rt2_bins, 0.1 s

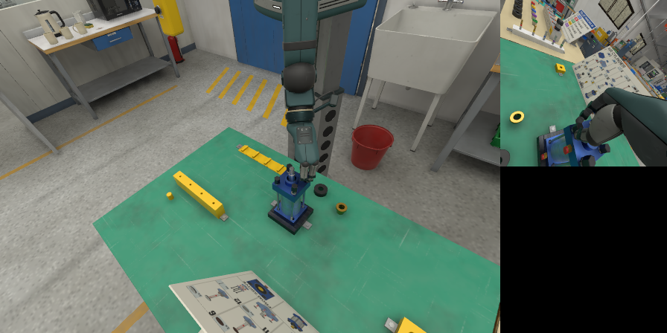R 319 505 181, 0 0 -100, 48 88 0, 1, tips 10 35 125, 20 57 125, 6 45 71. Base. Camera 581 817 645, -24 -65 -72, -89 45 -11

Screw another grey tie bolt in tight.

0 128 128 128 128 128 128 255 128 128 128 128 128 128 128 128 128 128 128 128
